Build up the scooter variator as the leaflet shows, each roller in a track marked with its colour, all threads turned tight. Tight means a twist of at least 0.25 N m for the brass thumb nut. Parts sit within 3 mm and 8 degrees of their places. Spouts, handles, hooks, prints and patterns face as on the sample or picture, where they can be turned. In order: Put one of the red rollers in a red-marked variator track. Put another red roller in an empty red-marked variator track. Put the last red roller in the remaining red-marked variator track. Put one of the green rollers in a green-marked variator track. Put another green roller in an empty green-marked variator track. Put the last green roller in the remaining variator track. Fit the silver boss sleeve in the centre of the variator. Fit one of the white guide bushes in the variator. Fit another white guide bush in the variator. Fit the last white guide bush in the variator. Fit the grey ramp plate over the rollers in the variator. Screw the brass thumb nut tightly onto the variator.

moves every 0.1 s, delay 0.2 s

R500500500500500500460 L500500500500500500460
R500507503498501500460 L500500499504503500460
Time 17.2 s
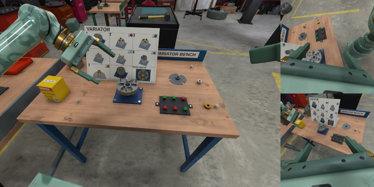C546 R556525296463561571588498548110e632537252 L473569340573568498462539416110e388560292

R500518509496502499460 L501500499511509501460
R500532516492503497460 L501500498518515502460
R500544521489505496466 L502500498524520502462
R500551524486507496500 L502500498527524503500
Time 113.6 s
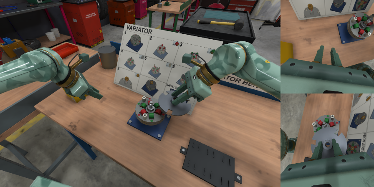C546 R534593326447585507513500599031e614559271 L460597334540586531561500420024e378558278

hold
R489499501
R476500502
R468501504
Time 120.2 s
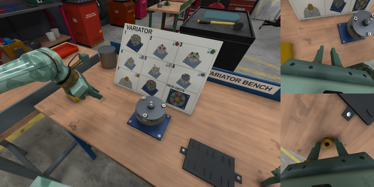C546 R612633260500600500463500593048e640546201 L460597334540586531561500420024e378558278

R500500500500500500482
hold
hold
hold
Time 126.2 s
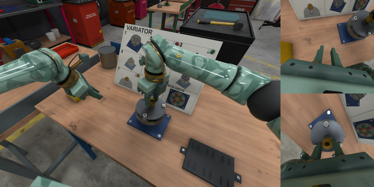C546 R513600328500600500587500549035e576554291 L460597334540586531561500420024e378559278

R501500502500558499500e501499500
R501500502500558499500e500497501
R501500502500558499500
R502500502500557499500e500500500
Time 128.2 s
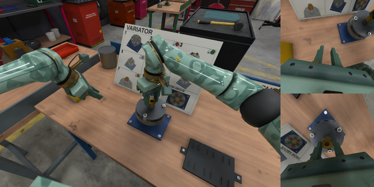C546 R513601328500600501427501432044e575557290 L460597334540586531561500420024e378559278

R499499499500446501500
R500499499500445500500
R500499500501445500500
R500499500500445501500
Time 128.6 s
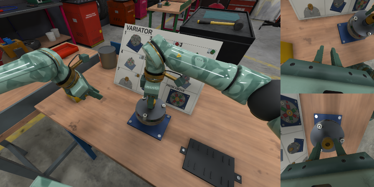C546 R513600328500600500498500400042e576551291 L460597334540586531561500420024e378559278

R500499500500446501500
R500500500501446501500
R500500499501445501500
R500499499501445500500
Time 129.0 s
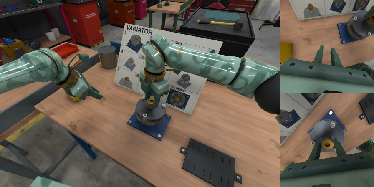C546 R513600328500600500570500428042e577546291 L460597334540586531561500420024e378559278

R500499499501445500500
R500499500501446501500
R500499500500445501500e500494500
R500500500500445501500
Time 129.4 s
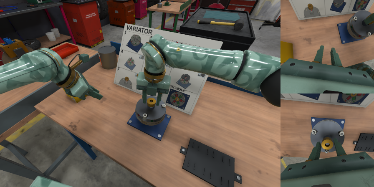C546 R513601328500600500600500499042e577541291 L460597334540586531561500420024e378559278

R500500499501445501500
R500499500501446501500
R501499499501446500500
R500499499501445500500
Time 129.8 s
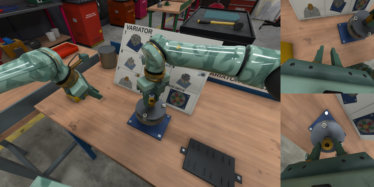C546 R513600328500600500570500571042e577538291 L460597334540586531561500420024e378558278

R500500499501445501500
R500499500501445501500
R500499500501446501500
R500500499500445500500
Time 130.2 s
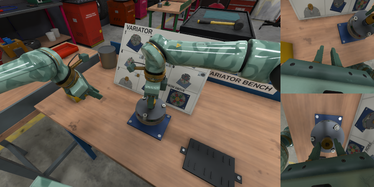C546 R513600328500600500499500600042e576534291 L460597334540586531561500420024e378558278

R500500499500445500500
R500499500501445500500
R500499500501445501500
R500499499501445501500
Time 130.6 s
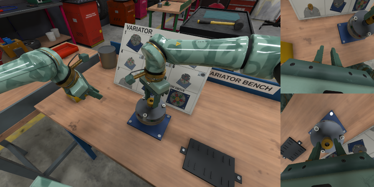C546 R513600328500600500428500570042e575531291 L460597334540586531561500420024e378558278

R500500499501446500500
R500500499501449500500
R500499500500467500500
R501499500500487500500
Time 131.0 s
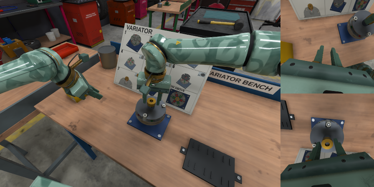C546 R513600328500600500400500498042e575529291 L460597334540586531561500420024e378558278

hold
hold
R500500499499522500486
R500500499499544500500e502507501
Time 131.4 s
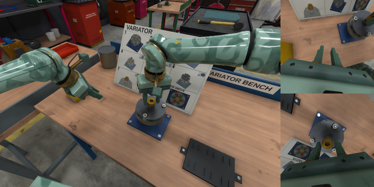C546 R514600328500600500403500478042e575529290 L460597334540586531561500420024e378558278

R500500500499555500500
R500500500499555499500
R500500500499555499500
R500500500499555499492
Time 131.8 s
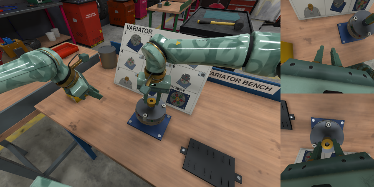C546 R513600328500600500407500536035e575531291 L460597334540586531561500420024e378558278

R500500500499555499500
R500500500499555499500e501510501
R500500500499555499500
R500500500499555500500
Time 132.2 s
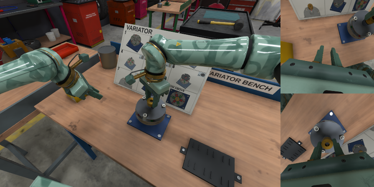C546 R513600328500600500461500592035e576534291 L460597334540586531561500420024e378558278

R500500500499555500500
R500500500498555500500
R500500500498554500500
R500500500498555500500
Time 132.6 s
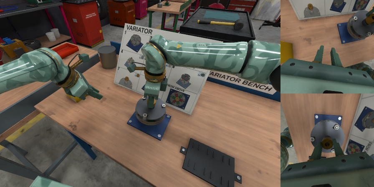C546 R513600328500600501539499592035e577537291 L460597334540586531561500420024e378558278

R500500501499555500500
R500500501499555500500e501512500
R500500501499555500500
R500500501499556500500
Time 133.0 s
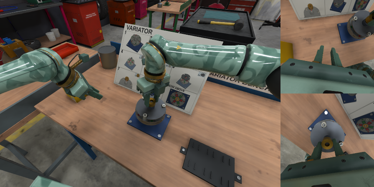C546 R513600328500600501593499538035e577540292 L460597334540586531561500420024e378558278

R500500501499555500500
R500500501499555500500
R500500501499555500500
R500500501499555499500e498514500
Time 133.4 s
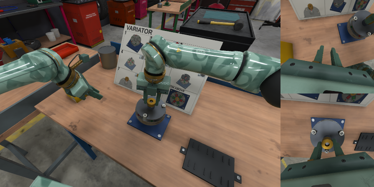C546 R513601328500600500592500460035e577545292 L460597334540586531561500420024e378559278

R500500501499555499500
R500500501499555499500
R500500501499555499500
R500500501499555499500
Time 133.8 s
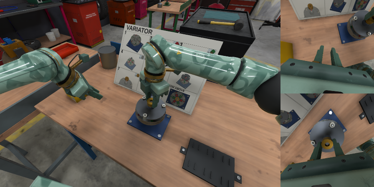C546 R513601328500600500536500407035e577550291 L460597334540586531561500420024e378558278

R500500501499554500500
R500500501499555500500
R500500501499555500500
R500500501499551500500e496515498
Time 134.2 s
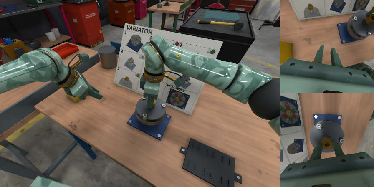C546 R513601328500600501459501409035e576555291 L460597334540586531561500420024e378558278

R500500501499533500500
hold
R500500501500502501500
hold
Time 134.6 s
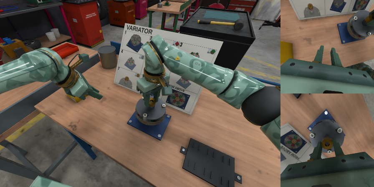C546 R513600328500600500415500447035e574558291 L460597334540586531561500420024e378558278

hold
R500500500500478501510
R500500500500456501507
R500500500500445501500
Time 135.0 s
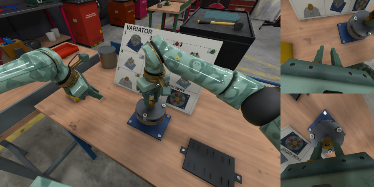C546 R513601328500600500416500446035e575558291 L460597334540586531561500420024e378558278

R500499500500444501500
R500499499501444501500
R500499499501445501500
R500500499501445501500
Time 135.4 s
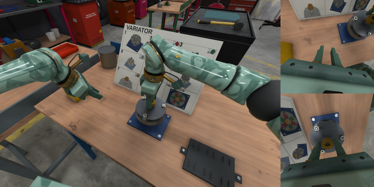C546 R513601328500600500478500402042e576552291 L460597334540586531561500420024e378558278

R501499500500446500500
R501500499500446500500
R500499499501445501500
R500499499501445501500e501493500
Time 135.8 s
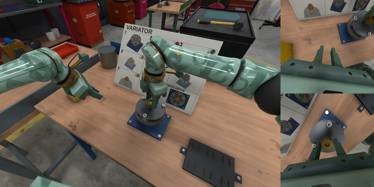C546 R513601328500600500554500416042e577546291 L460597334540586531561500420024e378558278

R500499500501445501500
R500500500501444500500
R500500500501445500500
R500499499500446501500
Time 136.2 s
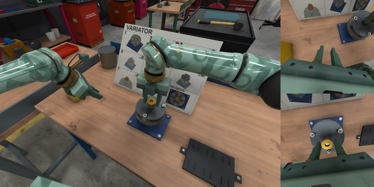C546 R513601328500600500598500480042e577543291 L460597334540586531561500420024e378558278

R500499499500446501500
R500499500501446501500
R500499500501445501500
R500499499501444500500
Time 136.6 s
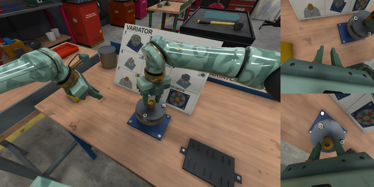C546 R513601328500600500583500555042e577539291 L460597334540586531561500420024e378558278

R500500499501445500500
R500500499500446501500
R500499500500445501500
R500499500501444501500
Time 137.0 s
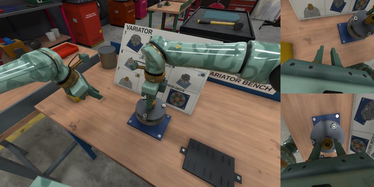C546 R513601328500600500519500598042e576535291 L460597334540586531561500420024e378558278

R500500500501445500500
R500500500501445500500
R500500499501446501500
R500499499501445501500
